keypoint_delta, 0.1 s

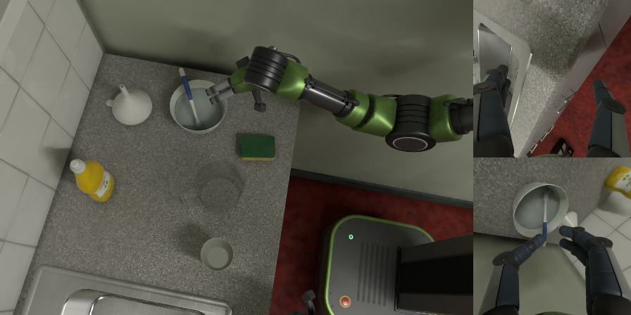R -19 887 470, -63 77 6, -63 -47 -61, 22, tips 0 -20 145, 12 19 146, -12 19 146. L 121 1003 -73, -63 77 12, 78 61 15, 126, tips 0 75 145, 12 -74 147, -12 -74 147. Camera 1042, 3 95 32, 100 -3 0

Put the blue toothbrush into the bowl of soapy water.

R508488500502503502497499496t500500500i500499500m500500500 L500500500
